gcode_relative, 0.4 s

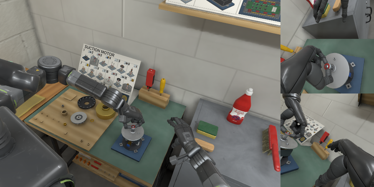R 554 -190 152, 34 55 -76, 50 58 64, 96, tips 15 -12 123, 21 106 124, 4 106 125, -13 107 122, -28 104 102. L 478 -20 126, -5 1 -100, -84 55 5, 7, tips 17 -31 107, 18 -62 108, 6 -44 63, -10 -42 56, -22 -42 51. Base. Camera -24 -387 868, 63 43 -64, 61 -79 7

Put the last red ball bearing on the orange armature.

T2 G91 G1 X-0.2 Y-0.1 Z-17.0 A0.1 B-0.2 C0.0 S0.0
